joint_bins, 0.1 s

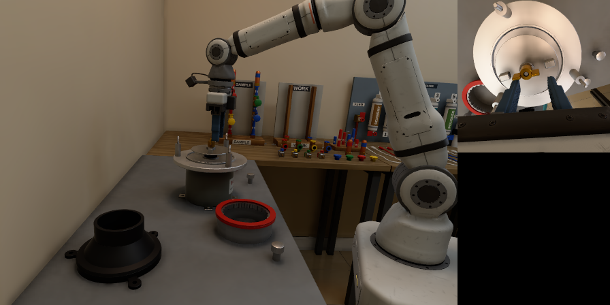R joints 3 18 94 0 68 -11, 575 -27 1010, 0 0 -100, 15 -99 0, 42. Torso joints 393. Camera 268 748 1175, 32 -91 -25, -94 -34 6

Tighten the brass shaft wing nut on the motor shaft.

128 134 118 129 131 118 98 128
